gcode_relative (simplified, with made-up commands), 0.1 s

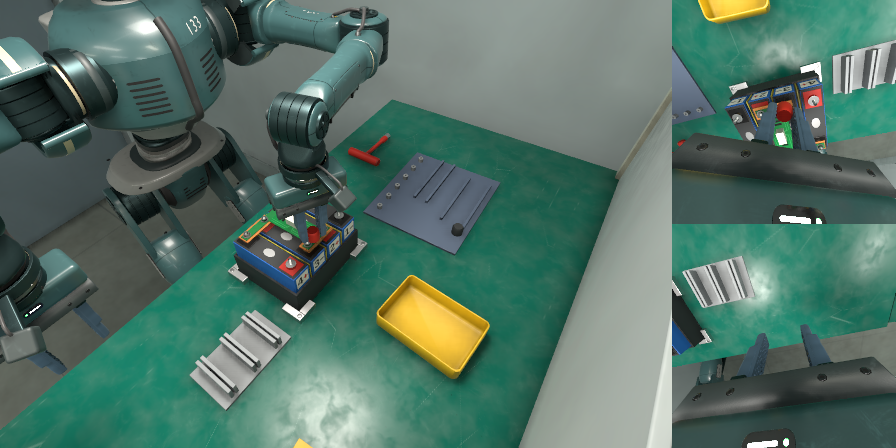R 400 -372 991, 0 0 -100, 8 -100 0, 46. L 472 -31 955, -1 0 -100, -40 -92 0, 21. Base. Camera 791 -312 1425, -47 49 -73, 76 65 -4

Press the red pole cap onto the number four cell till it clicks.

T2 G91 G1 X-1.9 Y-12.0 Z-3.5 A0.0 B0.0 C0.0 S0.0
